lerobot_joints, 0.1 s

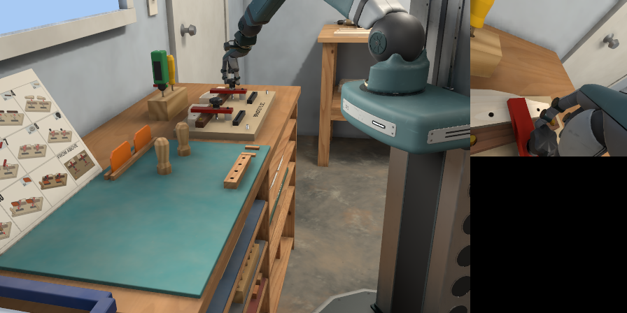R joints 77 56 69 17 2, 249 -713 893, 1 0 -100, 20 -98 1, 13, tips 2 27 125, 29 65 126, 6 44 70. Torso joints 638. Base. Camera 671 857 1284, -24 -89 -39, -96 27 -3
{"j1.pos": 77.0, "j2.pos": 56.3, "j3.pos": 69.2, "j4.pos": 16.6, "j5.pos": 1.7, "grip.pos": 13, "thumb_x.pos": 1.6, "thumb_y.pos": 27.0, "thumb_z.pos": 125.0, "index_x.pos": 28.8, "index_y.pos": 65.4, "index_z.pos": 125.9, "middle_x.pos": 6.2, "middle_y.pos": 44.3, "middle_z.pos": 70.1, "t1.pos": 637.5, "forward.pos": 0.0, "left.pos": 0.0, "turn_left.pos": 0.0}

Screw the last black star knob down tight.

{"j1.pos": 77.0, "j2.pos": 56.2, "j3.pos": 69.3, "j4.pos": 16.7, "j5.pos": 1.7, "grip.pos": 2, "thumb_x.pos": 17.7, "thumb_y.pos": 41.9, "thumb_z.pos": 120.5, "index_x.pos": 19.2, "index_y.pos": 51.9, "index_z.pos": 120.9, "middle_x.pos": 6.1, "middle_y.pos": 44.3, "middle_z.pos": 69.3, "t1.pos": 637.5, "forward.pos": 0.1, "left.pos": 0.0, "turn_left.pos": 0.0}
